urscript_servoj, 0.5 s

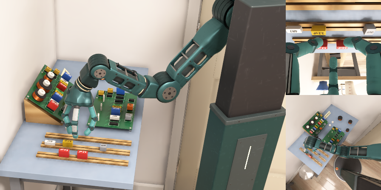R joints -89 33 89 -14 -91 -123, 62 534 77, -34 15 -93, -78 -59 19, 47, tips 0 -32 152, 28 16 152, -27 16 152. Torso joints 678. Base. Camera -1089 795 949, 79 -33 -52, -35 -93 7
servoj([-1.5602, 0.5808, 1.5471, -0.2408, -1.5904, -2.1509])
rq_move(174)
set_thumb([0.000, -0.032, 0.152])
set_index([0.028, 0.016, 0.152])
set_middle([-0.027, 0.016, 0.152])
set_torso([0.678])
set_base([0.000, 0.000, 0.0000])

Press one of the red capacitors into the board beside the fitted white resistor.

servoj([-1.6439, 0.7420, 1.2036, -0.2879, -1.4277, -2.0271])
set_index([0.027, 0.016, 0.152])
